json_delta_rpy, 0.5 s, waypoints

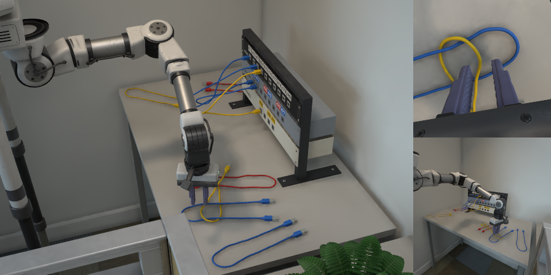R 606 -320 55, 0 4 -100, -91 41 1, 24. Base. Camera 298 -1448 1111, 23 78 -58, 95 -31 -4

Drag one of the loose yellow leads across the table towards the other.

{"arm": {"position": {"x": 3.8, "y": -1.3, "z": -42.0}, "rotation": {"roll": -0.5, "pitch": -0.2, "yaw": 0.0}}, "base": {"forward": -0.1, "left": -0.1, "turn_left": 0.0}}
